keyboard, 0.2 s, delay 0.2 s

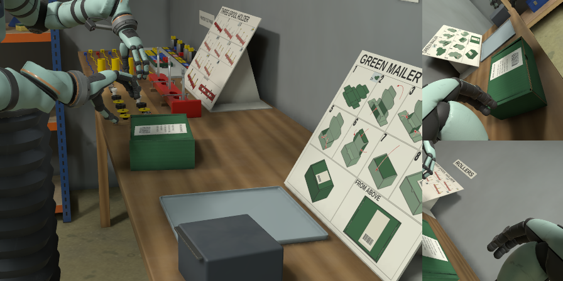R -167 286 1185, 46 74 48, 51 -67 54, 50, tips 13 8 105, 18 71 105, 4 70 106. L -192 296 1568, 5 100 -7, -58 9 81, 60, tips 13 -3 105, 18 -75 106, 4 -75 106. Base. Camera 446, 0 29 96, 100 0 0

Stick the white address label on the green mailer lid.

esc
